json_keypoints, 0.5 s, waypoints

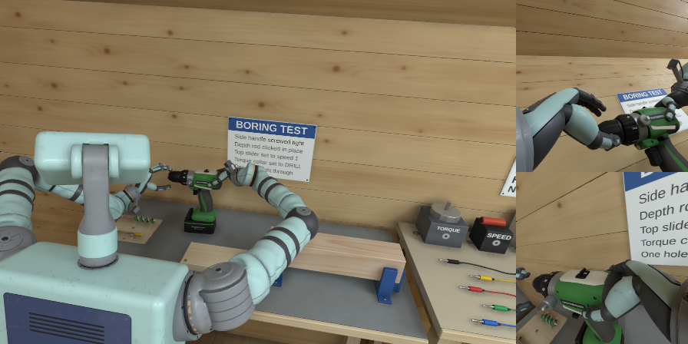R 684 -32 217, -10 85 -53, 99 12 1, 53, tips 14 8 104, 18 74 105, 4 74 105. L 634 112 234, 63 -75 -20, -35 -4 -94, 46, tips 12 -10 105, 18 -69 106, 4 -69 105. Base. Camera -346 -344 776, 89 12 -43, 16 -99 5
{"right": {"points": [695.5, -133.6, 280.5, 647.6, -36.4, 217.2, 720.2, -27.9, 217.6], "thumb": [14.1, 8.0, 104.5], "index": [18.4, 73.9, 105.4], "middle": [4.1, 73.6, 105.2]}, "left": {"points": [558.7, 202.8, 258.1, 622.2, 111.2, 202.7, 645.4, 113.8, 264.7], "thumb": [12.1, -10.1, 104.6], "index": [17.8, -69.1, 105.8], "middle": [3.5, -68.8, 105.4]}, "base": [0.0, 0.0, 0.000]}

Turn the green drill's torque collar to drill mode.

{"right": {"points": [695.0, -136.9, 278.3, 656.1, -38.4, 214.9, 713.7, -32.6, 215.1], "thumb": [13.3, 44.1, 94.5], "index": [17.2, 48.3, 101.5], "middle": [4.0, 59.0, 102.3]}, "left": {"points": [559.6, 201.8, 257.4, 617.9, 109.4, 188.0, 651.5, 113.2, 278.7], "thumb": [13.0, 5.9, 104.8], "index": [17.8, -85.1, 105.8], "middle": [3.4, -83.8, 105.7]}, "base": [0.0, -0.1, 0.000]}
